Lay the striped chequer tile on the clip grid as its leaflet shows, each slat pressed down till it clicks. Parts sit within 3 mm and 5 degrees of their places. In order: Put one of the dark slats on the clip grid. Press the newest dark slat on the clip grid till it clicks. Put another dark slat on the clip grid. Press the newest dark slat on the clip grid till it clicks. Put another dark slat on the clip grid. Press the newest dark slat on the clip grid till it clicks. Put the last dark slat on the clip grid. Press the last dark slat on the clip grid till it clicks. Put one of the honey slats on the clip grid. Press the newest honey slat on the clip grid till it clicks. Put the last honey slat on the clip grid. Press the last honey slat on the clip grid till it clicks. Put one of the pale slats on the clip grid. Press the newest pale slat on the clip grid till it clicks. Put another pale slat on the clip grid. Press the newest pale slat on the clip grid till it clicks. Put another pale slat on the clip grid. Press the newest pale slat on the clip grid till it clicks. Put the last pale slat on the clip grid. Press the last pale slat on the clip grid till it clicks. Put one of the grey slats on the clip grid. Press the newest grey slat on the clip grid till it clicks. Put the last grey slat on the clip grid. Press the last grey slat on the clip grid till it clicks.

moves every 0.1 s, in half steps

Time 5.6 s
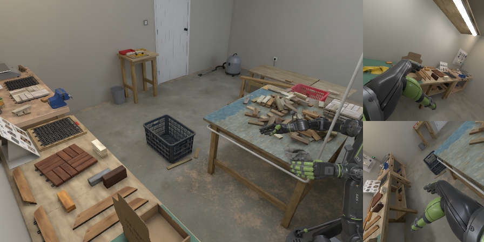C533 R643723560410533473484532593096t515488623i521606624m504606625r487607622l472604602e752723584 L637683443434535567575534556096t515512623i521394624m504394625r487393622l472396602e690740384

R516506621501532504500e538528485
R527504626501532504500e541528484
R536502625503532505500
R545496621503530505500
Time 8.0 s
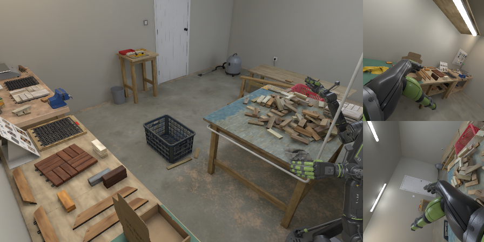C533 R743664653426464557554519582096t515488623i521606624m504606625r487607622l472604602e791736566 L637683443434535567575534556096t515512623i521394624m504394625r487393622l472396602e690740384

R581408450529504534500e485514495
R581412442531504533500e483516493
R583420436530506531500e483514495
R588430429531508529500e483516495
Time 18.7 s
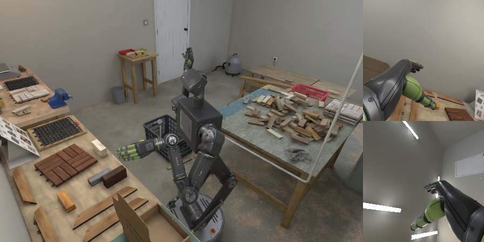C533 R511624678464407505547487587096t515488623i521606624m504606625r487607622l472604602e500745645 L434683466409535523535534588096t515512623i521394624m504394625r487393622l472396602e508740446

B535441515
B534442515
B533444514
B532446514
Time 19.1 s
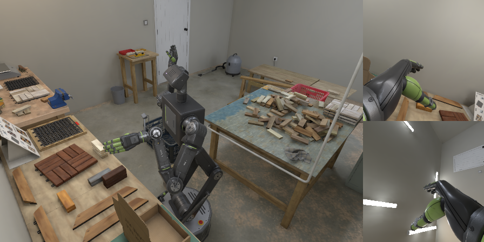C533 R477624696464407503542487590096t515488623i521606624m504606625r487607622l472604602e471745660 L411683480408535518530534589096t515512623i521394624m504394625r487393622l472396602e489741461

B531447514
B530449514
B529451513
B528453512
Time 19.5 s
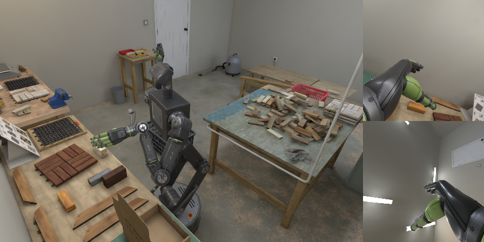C533 R449624708464407502539487591096t515488623i521606624m504606625r487607622l472604602e445745672 L393683490407535514526534590096t515512623i521394624m504394625r487393622l472396602e471741475

B527455511
B525458511
B523460510
B522463510
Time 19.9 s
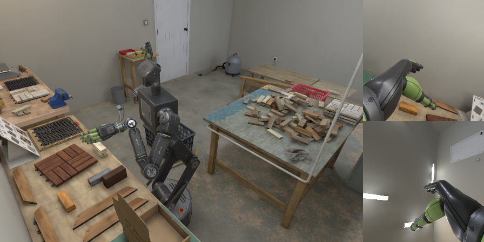C533 R426624718463407501536487592096t515488623i521606624m504606625r487607622l472604602e424745682 L377683498407535511523534591096t515512623i521394624m504394625r487393622l472396602e456741485

B521465509
B519468509
B517470508
B516473507
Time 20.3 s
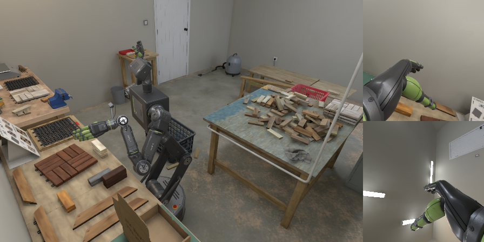C533 R408624724463407500533486593096t515488623i521606624m504606625r487607622l472604602e406745689 L365683503407535508521534592096t515512623i521394624m504394625r487393622l472396602e444741492

B514475506
B513478505
B511482505
B509485504
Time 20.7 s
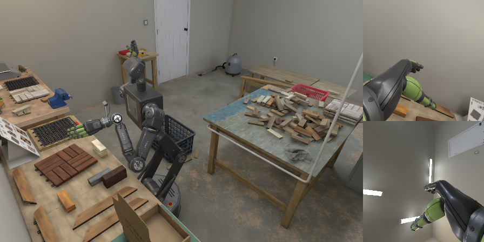C533 R396624729463407499532487594096t515488623i521606624m504606625r487607622l472604602e395745693 L356683507407535507519534592096t515512623i521394624m504394625r487393622l472396602e436741497

B507487503
B506490502
B504493502
hold
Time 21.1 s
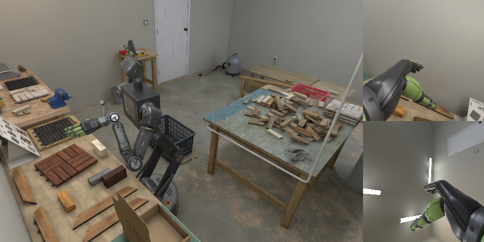C533 R390624731464407499531487594096t515488623i521606624m504606625r487607622l472604602e389745695 L352683508407535506519534592096t515512623i521394624m504394625r487393622l472396602e432741500

hold
hold
hold
hold
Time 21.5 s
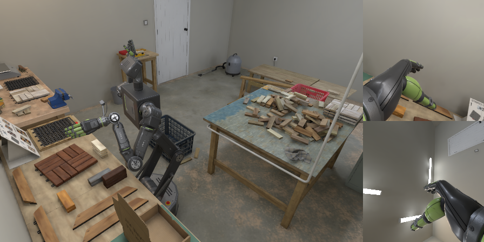C533 R391624730464407499531486594096t515488623i521606624m504606625r487607622l472604602e389745695 L353683508406535506519534592096t515512623i521394624m504394625r487393622l472396602e432741500

hold
hold
hold
hold
hold
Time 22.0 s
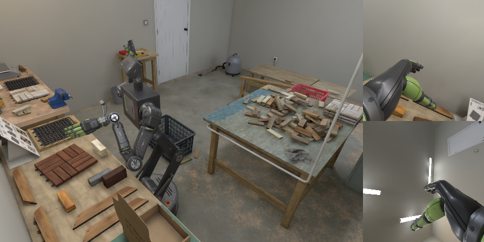C533 R390624731464407499531487594096t515488623i521606624m504606625r487607622l472604602e389745695 L352683508406535506519534592096t515512623i521394624m504394625r487393622l472396602e431740500

Rr500499500
Ri501500500m501500500r500482501l500495503
Ri502500500r501452490l503467506
Ri502500500m502500500r502439461l507440489
Rr502459450l507445459
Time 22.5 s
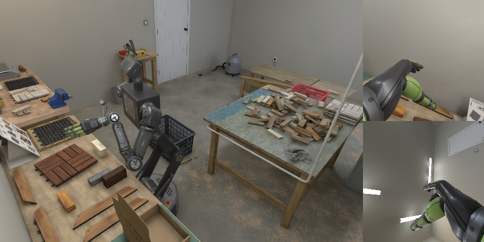C533 R390624731464407499531487594096t515488623i523605624m505606625r488555607l476566607e389745695 L352683508406535506519534592096t515512623i521394624m504394625r487393622l472396602e431740500

Rr501485464l502474455
Rr501498482l501496474
Rl500501491
R497496496t500503501i500498501m500497500r500500496l501500496 L503500495
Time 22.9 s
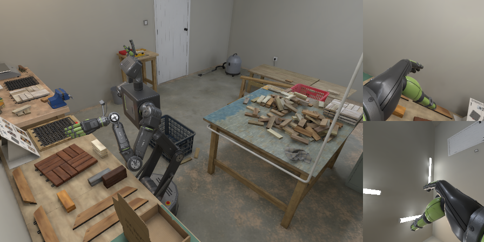C533 R390624731464407499531487594096t515488623i523606624m506606625r490540568l479539562e389745695 L352683508406535506519534592096t515512623i521394624m504394625r487393622l472396602e431740500

R473482491504500502500t500505501i500495501r500500498 L516500468500490500500
R444464483510500503500t500503501m500497500 L535498430500480500500
R419450465514500503500t500507502i500495501m500495500l500500499 L572500382500464500500e570496473
R405444449517498502500t500516503i500492501m500490500r500500497l500500498 L609500340500450500500e602494467
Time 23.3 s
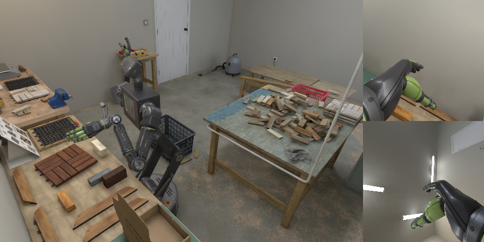C533 R379618727465407493531481593093t515493625i523600626m506602625r490540566l479539560e377741697 L360683494407535492505534594096t515512623i521394624m504394625r487393622l472396602e440740497

R403442435521500499500t500503500i500499500m500499500r500501500l500501500 L652498324500440500500e625494476
R407444428520500497500t500510501i500495501m500496501r500501499l500500499 L685498327500434500500e631496495
R410450421518502496500t500494498i501500499m500498500r500500501l500500501 L697496356500434500500e620502512
R413458415518502496500t500499500i501500500 L692496387500438500500e597508525
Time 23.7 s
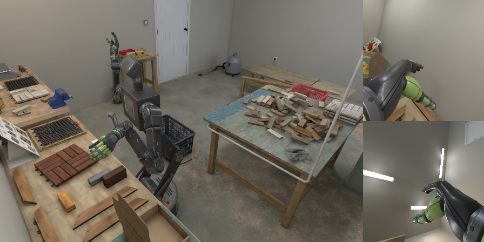C533 R358606712464409480531468590077t515503626i523594626m506596626r490540565l479539559e360733697 L397683457420535452463534587096t515512623i521394624m504394625r487393622l472396602e467740495

R415464407519502494500t500513500i500494500m500492499r500500499l500500499 L655498424500452500500e567510527
R418470402520504492500t500500499i500497500m500495500r500500501l501500500 L608500456500466500500e540510523
R420478397520506492500i500499499m500496500 L558500478500480500500e519506512
R423484391519506494500t500495498i500499499m500497500l500500501 Le504504505
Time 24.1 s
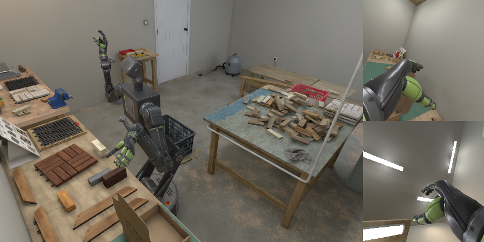C533 R340600690459414469532454583072t515503625i524591626m506590625r490540566l479539559e350727693 L423683445435535433442534574096t515512623i521394624m504394625r487393622l472396602e477742499

R429490388517506493500t500501499i500497499m500497500 L502500496500498500500
R433498385518506491500t500504500i500495500m500496500e471482485
R438506383518506491500t500506500i500495500e477486488
R445514384515508492500t500509500i500496500m500496499r500500499l500500499e476486486 L502500501
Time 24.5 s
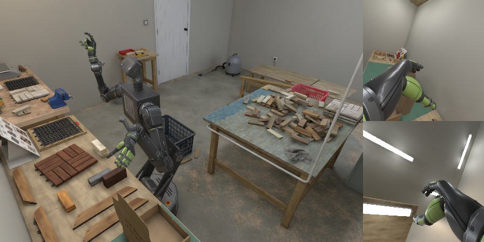C533 R325600665453421460533443575065t515506624i524586625m506585625r490540566l478539560e343723689 L423683444435535432441534574096t515512623i521394624m504394625r487393622l472396602e477742499

R450522382513508491500t500503500i500498500m500499500r500501500l501500500e478486486
R453530382513506488500e478484486
R457536382512506486500e477482484
R462540382512506486500e473484477
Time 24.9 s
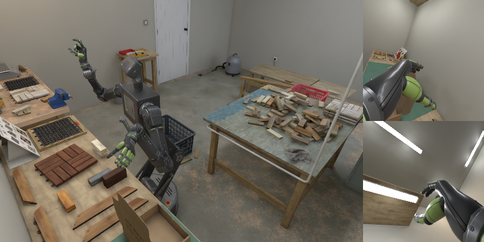C533 R314607640445429456532434568060t515509624i524584625m506584625r490541566l479539560e337720685 L423683444435535432441534573096t515512623i521394624m504394625r487393622l472396602e477742499

R468544383513506484500
R472550383512506481500
R481552383514506480500
R487552381517504480500e473510430
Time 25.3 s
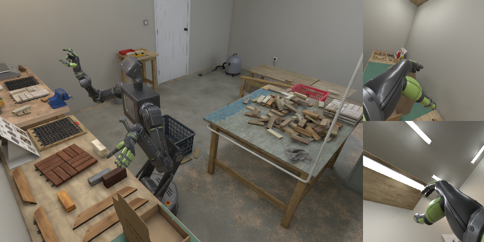C533 R308618614434440454526425561060t515509624i524584625m506584625r490541566l479539560e330720674 L423683444435535432441534573096t515512623i521394624m504394625r487393622l472396602e477742499

R493554382520504479500e476510427
R499556383523504478500e481512427
R506558386526506480500e486510426
R513558390529506479500e490508427
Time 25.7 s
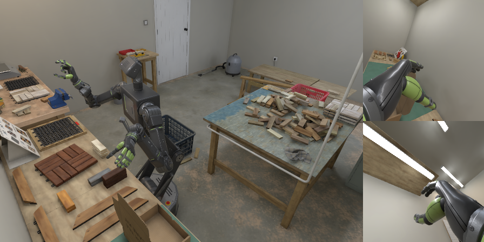C533 R307631587425459448515413547060t515509624i524584625m506584625r490541566l479539560e326723657 L423683444435535432441534573096t515512623i521394624m504394625r487393622l472396602e477742499

R520562391534506481500e494508432
R523564393538506483500e496502433
R526568396541506485500e499502436
R530570401544508489500e500500437
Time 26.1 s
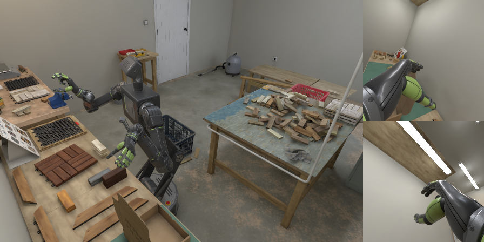C533 R312646563418484445505402521060t515509624i524584625m506584625r490541566l479539560e325724642 L423683444435535432441534574096t515512623i521394624m504394625r487393622l472396602e477742500

R536574406547508491500e503498441
R540578408551506492500e505496442
R544582413555506497500e507494443
R547586416559506499500e508494441
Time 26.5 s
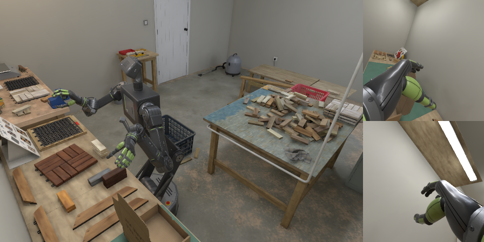C533 R320665543415509448500402483060t515509624i524584625m506584625r490541566l479539560e326724629 L423683444435535432441534574096t515512623i521394624m504394625r487393622l472396602e477742500

R550586424561504500500e509490442
R552590428564502501500e512488441
R557592432567498505500e514486442
R560596436569496506500e517486439
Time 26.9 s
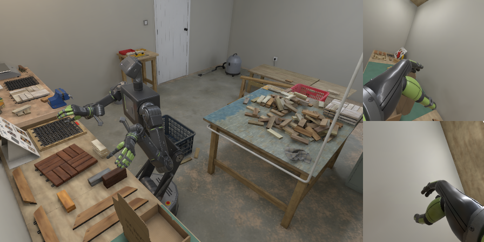C533 R332685526413529459502421439060t515509624i524584625m506584625r490541566l479539560e329721616 L423683444435535432441534574096t515512623i521394624m504394625r487393622l472396602e477742500

R562596444569492506500e522488439
R567596449570488504500e525486438
R569594452569484501500e525484441
R572594456568478499500
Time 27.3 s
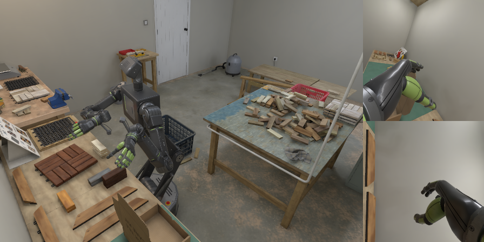C533 R346707514415544472511462408060t515509624i524584625m506584625r490541566l479539560e334718603 L423683444435535432441534574096t515512623i521394624m504394625r487393622l472396602e477742499

R575594459564472492500
R577592463561466486500e520472456
R580590467554462478500e503444463
R578590470547460470500e496430469
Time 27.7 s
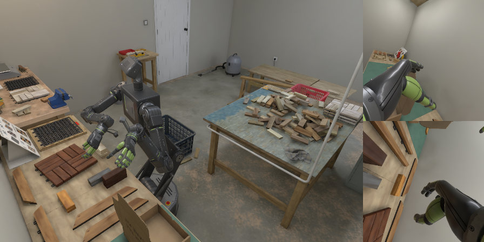C533 R361726507423559476529500404060t515509624i524584625m506584625r490541566l479539560e338712593 L423683444435535432441534574096t515512623i521394624m504394625r487393622l472396602e477742500

R577590476541458460500e496440478
R577588481532460451500e502476487
R567578487521466450500
R558566491515474454500
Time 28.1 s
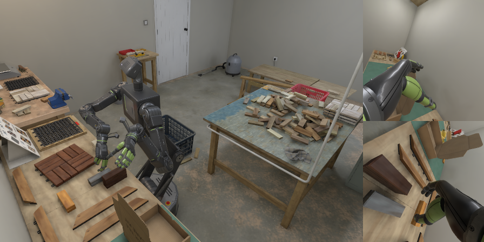C533 R380749501455586478561512421060t515509624i524584625m506584625r490541566l479539560e339706590 L423683444435535432441534574096t515512623i521394624m504394625r487393622l472396602e477742499

R540544496507484465500
R525526499503492477500
R515516501501494485500
R513514502500496487500
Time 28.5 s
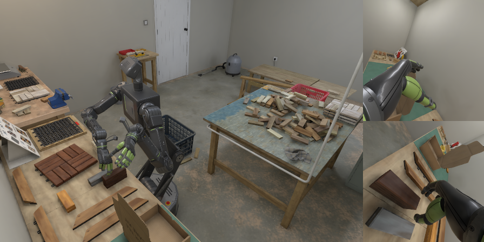C533 R388757500474594479569503428060t515509624i524584625m506584625r490541566l479539560e341713590 L423683444435535432441534574096t515512623i521394624m504394625r487393622l472396602e477742499

R508508502
hold
R501498503
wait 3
L500496504
R502496505 L501494507
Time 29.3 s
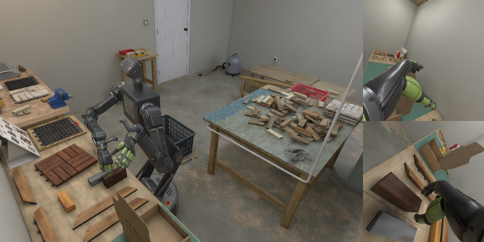C533 R389758500478595479569500428060t515509624i524584625m506584625r490541566l479539560e341714591 L423683444435535432441534574096t515512623i521394624m504394625r487393622l472396602e477742499

hold
R500496504
hold
hold
R514508512500498500500
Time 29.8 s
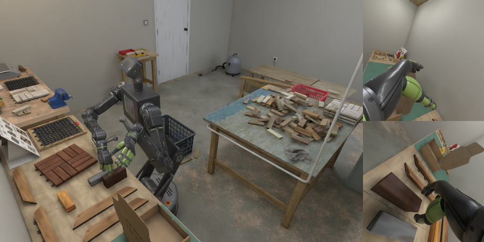C533 R389758500478595479569500428060t515509624i524584625m506584625r490541566l479539560e341714591 L423683444435535432441534574096t515512623i521394624m504394625r487393622l472396602e477742499

R530520520t500501500
R539526529500498500500t500506500i500497500m500497500r500500499l500500499
R540526532t500504500i500496500m500496500r500499500l499500500
R529526526t500511499i500494500m500494499r500500499l500500499
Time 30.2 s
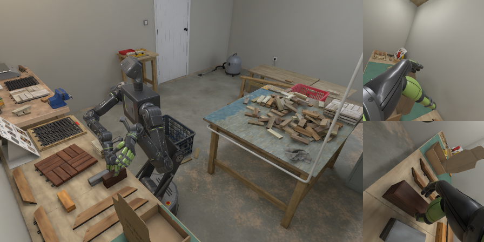C533 R397764506478595478570500429053t515513624i524581625m506581625r490540566l478539559e343719592 L423683444435535432441534574096t515512623i521394624m504394625r487393622l472396602e477742499

R516522517t500501500i500499500m500499500r499500500l500500501
R506512510t500498500
Ri500501500r500500501
hold
Rt500505500i500495500m500495500
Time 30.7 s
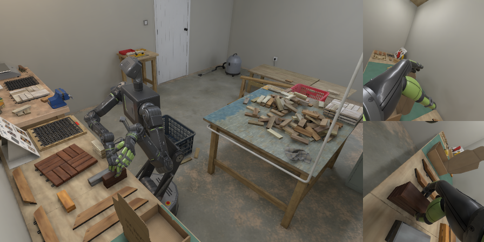C533 R398767507478595479570500429052t515513624i524580625m506581625r490540566l479539560e343721593 L423683444435535432441534574096t515512623i521394624m504394625r487393622l472396602e477742499

hold
Rt500505500i500495500m500495500
Rt500499500i500499500m501500500
Rt501516497i499493499m500493498r500500498l500500498
Rt503533491i499484497m500485495r500500497l501500497
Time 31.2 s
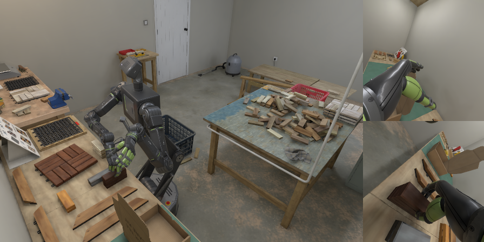C533 R398766507478595479570500429043t515518624i524576625m506576625r490540566l478539560e343721593 L423683444435535432441534574096t515512623i521394624m504394625r487393622l472396602e477742499

Rt504544483i498478494m499479492r500500497
R501498503t504540486i498479495m499480493r500500497l501501497
Rt503538487i498478495m499479494r500500497
Rt503534489i498480496m499481495r500500497l500500498
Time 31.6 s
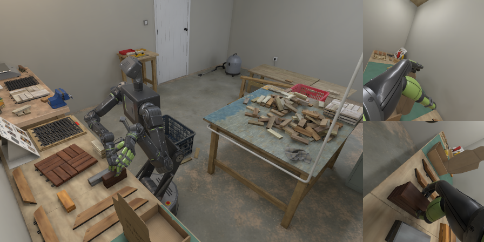C533 R398767507478595479570500429041t515520624i524575625m506575625r490540562l479540556e343721593 L423683444435535432441534574096t515512623i521394624m504394625r487393622l472396602e477742499

Rt502530491i498484497m500485496r500500497l500500498
R498496504t502523495i499488498m500488497l500500498
R490478506t501517497i499491499m500491498r500501497l500501498
R479460510t501514498i500493499m500493498l500501498
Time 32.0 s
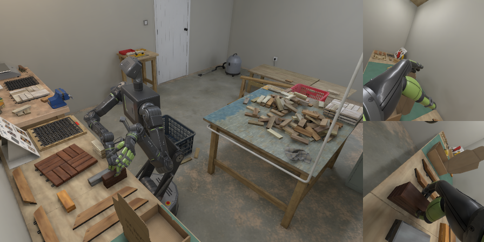C533 R398765508478595479570500429042t515518624i524575626m506575625r490540559l479540553e342720594 L423683444435535432441534574096t515512623i521394624m504394625r487393622l472396602e477742499

R447460520500506500500t501512498i500494499m500494498l500501498
R413474534500512500500r500501498
R391486543500520500500t501516497i499493498m499493498l500501499
R384494547500524500500t501520496i499490498m499491498r499501499e449488573
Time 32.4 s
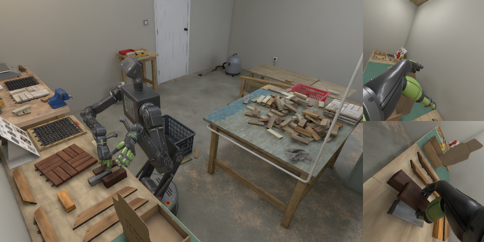C533 R384760512477595480566500425042t515518625i524575626m507575625r490541556l478541551e333717604 L423683444435535432441534574096t515512623i521394624m504394625r487393622l472396602e477742499

R384498547500526500500t501523495i499489498m499489497r499502500
R384498547500528500500t502526494i499487498m500488497
R386500547500530500500
R385500549500532500500t502525494
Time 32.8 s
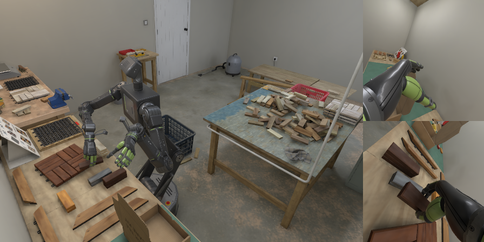C533 R355760523473595486547500412041t515519625i524575625m506575625r490543556l478542551e324716620 L423683444435535432441534574096t515512623i521394624m504394625r487393622l472396602e477742499

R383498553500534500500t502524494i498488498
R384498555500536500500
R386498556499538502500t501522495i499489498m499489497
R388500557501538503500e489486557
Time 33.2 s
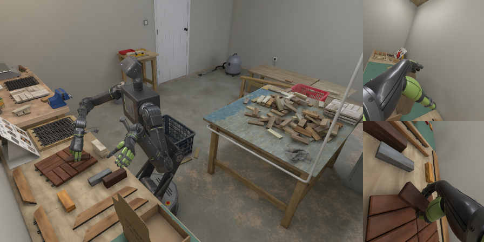C533 R330760535470595493521500402041t515519624i524575626m506575625r490543556l478542551e321715636 L423683444435535432441534574096t515512623i521394624m504394625r487393622l472396602e477742499

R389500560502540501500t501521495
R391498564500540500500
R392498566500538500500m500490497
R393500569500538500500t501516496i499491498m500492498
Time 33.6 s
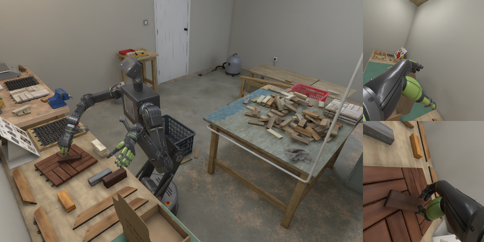C533 R306760548470595502492500400014t516536621i523566624m506566623r490543556l478542551e320712648 L423683444435535432441534574096t515512623i521394624m504394625r487393622l472396602e477742499

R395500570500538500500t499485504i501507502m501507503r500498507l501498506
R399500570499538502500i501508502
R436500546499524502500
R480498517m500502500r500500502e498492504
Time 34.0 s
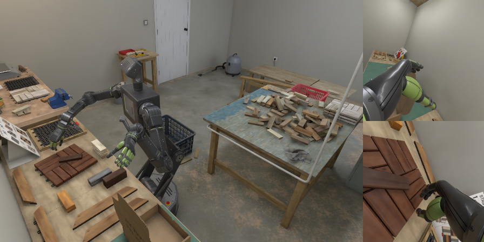C533 R286761562471595509468500405034t515523624i524571625m507572626r490541563l479540557e320711655 L423683445435535432441534574096t515512623i521394624m504394625r487393622l472396602e477742499

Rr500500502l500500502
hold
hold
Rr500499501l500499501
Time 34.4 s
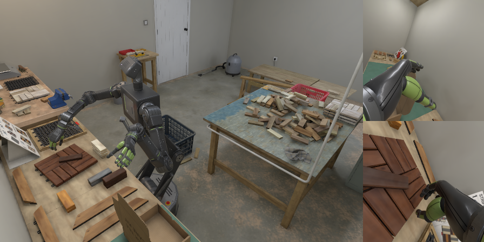C533 R286761561471595510468500405036t515521625i524572625m506573625r490541565l478540559e320710655 L423683444435535432441534574096t515512623i521394624m504394625r487393622l472396602e477742499

Rt500498500i500502500m500502500
R513498491t500488500i500513500m500512500r500499501
R531500475i500512500
R541500467500476500500
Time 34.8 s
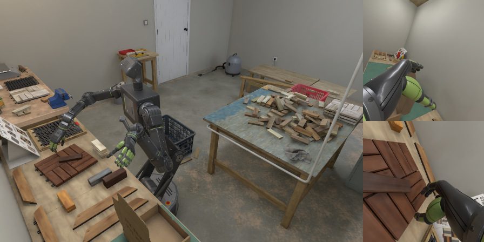C533 R290761558471595509470500405057t515511625i524583626m506583625r490540566l478539559e320711653 L423683445435535432441534574096t515512623i521394624m504394625r487393622l472396602e477742499

R545502469500442500500l501500500
R541500472500424500500
R539502473500420500500
R537504472499440502500
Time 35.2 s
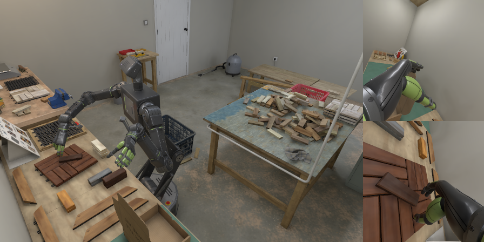C533 R299762550470595493523500403060t515509625i524584625m506584625r490540566l479539559e319709651 L423683445435535432441534574096t515512623i521394624m504394625r487393622l472396602e477742499

R534510473497470501500
R525510481498490499500
R513502493
R502498501500500500500
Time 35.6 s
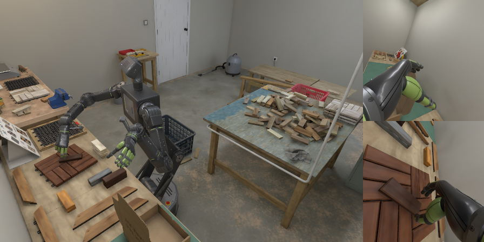C533 R303764547470595490530500405060t515509625i524584625m506584625r490540566l479539559e319711648 L423683444435535432441534574096t515512623i521394624m504394625r487393622l472396602e477742499

R501498503
hold
R509508505
R519522507t500501500i500499500m500499500
R529534510t500504500i500498500m500498500
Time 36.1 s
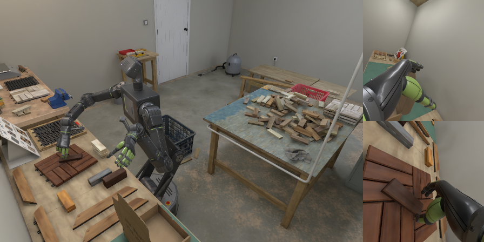C533 R305766547470595490530500405060t515509625i524584625m506584625r490540566l479539559e320712649 L423683444435535432441534574096t515512623i521394624m504394625r487393622l472396602e477742499

R534538513t500501500i500499500m500499500
R529534513t500507500i500497500m500497500e505512507
R520528510t500501500i500499500m500499500
R509516505t500507499i500496499m500496499
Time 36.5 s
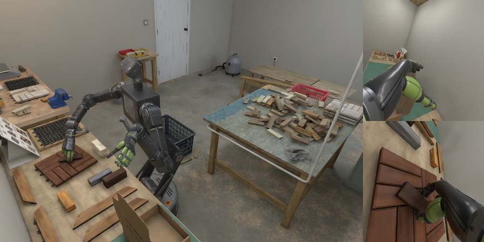C533 R310773549470595490530500405052t515514625i524581625m506582625r490540566l479539559e321715651 L423683444435535432441534574096t515512623i521394624m504394625r487393622l472396602e477742499

Rt500499500i500499500m500499500
hold
Rt500501500i500498500m500498500
Rt500504500i500495500m500495500
Rt500505500
